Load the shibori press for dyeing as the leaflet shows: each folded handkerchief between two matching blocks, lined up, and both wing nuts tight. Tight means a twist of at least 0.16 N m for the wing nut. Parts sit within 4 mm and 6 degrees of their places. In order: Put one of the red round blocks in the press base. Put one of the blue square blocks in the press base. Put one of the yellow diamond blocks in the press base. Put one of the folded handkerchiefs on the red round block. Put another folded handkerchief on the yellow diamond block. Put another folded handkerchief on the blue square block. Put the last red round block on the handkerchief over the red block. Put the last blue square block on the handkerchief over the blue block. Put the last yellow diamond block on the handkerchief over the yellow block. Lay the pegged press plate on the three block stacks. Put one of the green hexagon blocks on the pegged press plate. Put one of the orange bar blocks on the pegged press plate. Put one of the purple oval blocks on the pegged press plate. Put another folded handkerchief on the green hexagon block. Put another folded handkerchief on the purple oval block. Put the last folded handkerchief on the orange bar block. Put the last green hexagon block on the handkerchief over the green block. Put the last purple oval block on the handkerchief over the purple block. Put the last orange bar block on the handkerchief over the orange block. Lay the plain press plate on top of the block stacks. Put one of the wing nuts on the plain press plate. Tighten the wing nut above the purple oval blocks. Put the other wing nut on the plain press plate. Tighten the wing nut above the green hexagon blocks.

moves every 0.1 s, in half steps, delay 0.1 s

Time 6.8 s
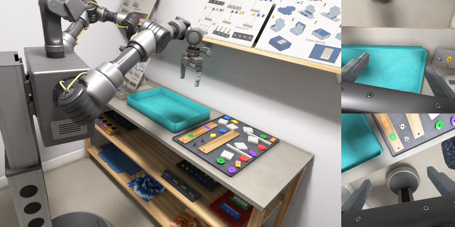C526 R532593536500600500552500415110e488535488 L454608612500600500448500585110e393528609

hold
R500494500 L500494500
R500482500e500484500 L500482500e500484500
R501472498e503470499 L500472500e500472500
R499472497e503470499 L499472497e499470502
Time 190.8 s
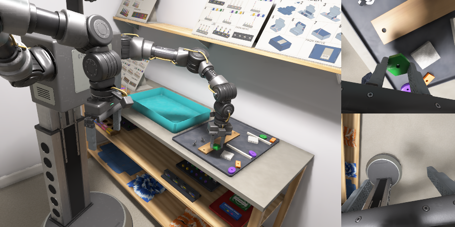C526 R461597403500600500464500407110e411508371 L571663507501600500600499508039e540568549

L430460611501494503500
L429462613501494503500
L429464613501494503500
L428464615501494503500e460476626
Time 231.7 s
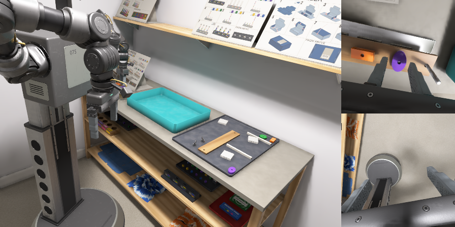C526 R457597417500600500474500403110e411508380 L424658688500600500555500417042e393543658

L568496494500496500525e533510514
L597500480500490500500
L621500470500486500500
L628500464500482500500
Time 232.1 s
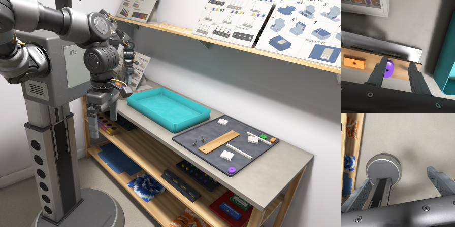C526 R457596418500600500474500403110e411508380 L437656687500600500558500419042e400544661

L632500464500478500500e587526521
L631500466500476500500e588532517
L632500464500474500500e597530512
L627500460500474500500e602530506
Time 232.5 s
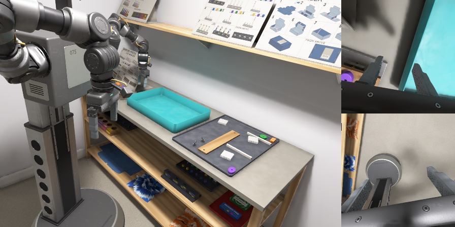C526 R457596417500600500474500403110e411508380 L465656680500600500570500429066e418549665

L627500451500472500500e597532501
L622498442500470500500e597532495
L620498435500470500500e603532487
L617500432500470500500e604532480
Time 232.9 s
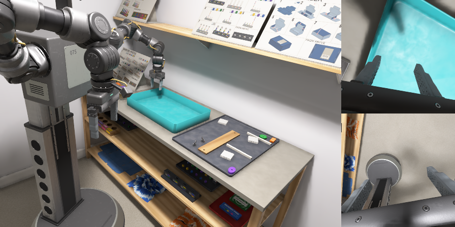C526 R457596417500600500474500403110e411508380 L492655670500600500583500445067e439555665

L618500430500468500500
L618500430500468500500
L616500429500470500500
L616500429500472500500
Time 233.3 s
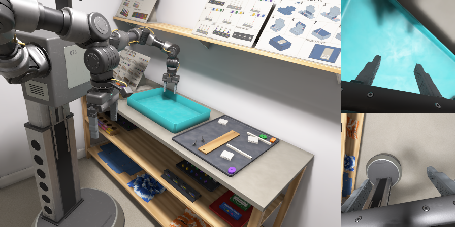C526 R457596417500600500474500403110e410509380 L517655655500600500594500465067e461562659

L615500431503474499500
L618500430503474499500e610520424
L614500435500476500500e608514413
L609498448500482500500e603506404
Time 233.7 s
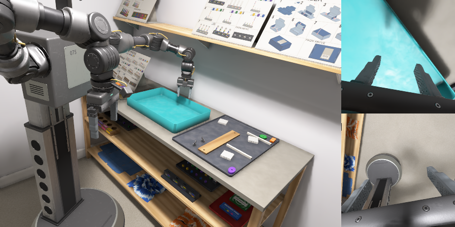C526 R457596417500600500474500403110e410509380 L541656640500600500599500485067e485568646

L585500473500486500500e580498412
L559498505501490498500e556496434
L522500540501494498500
L490504572501496498500
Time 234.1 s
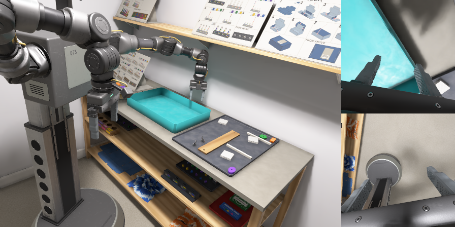C526 R458597417500600500474500403110e411508380 L560656633499600499600501497067e503568628

L471504579501496498500
L473504565
L483502541
L494500515502500501500
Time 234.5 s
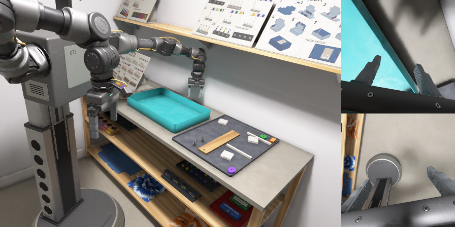C526 R457596418500600500474500403110e411508380 L556656648500600499600500499067e501569630

hold
hold
hold
L499500502
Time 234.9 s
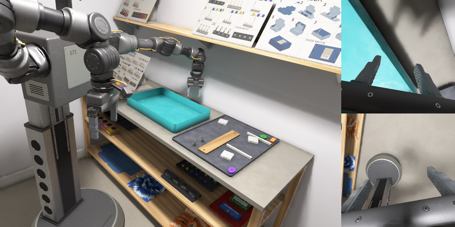C526 R457597417500600500474500403110e410509380 L556656649500600500600500499067e501569630

hold
hold
hold
B503500498
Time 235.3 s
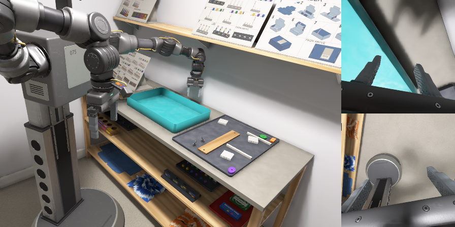C526 R457596417500600500474500403110e410509380 L556656650500600500600500499067e501569630

B512500491
B525500481
L507502494 B537499470
R510506491 B548498461
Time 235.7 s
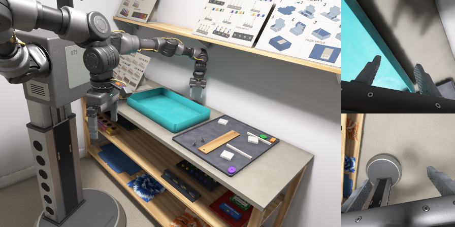C526 R458596415501600499472500404110e412508378 L562656644501600500600499497067e508569625

R506506490 L508502490 B555498457
B562497454
L498498499 B563497452
B562497453
